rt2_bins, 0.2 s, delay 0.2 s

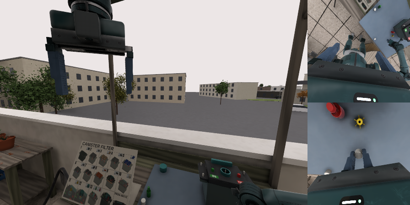R 297 -407 56, 0 0 -100, -30 -95 0, 22. L 352 20 607, 0 0 -100, 0 -100 0, 110. Base. Camera 118 -27 607, 95 -29 -14, -29 -96 0

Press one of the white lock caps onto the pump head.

0 138 107 164 128 128 170 255 128 128 128 128 128 128 0 128 128 128
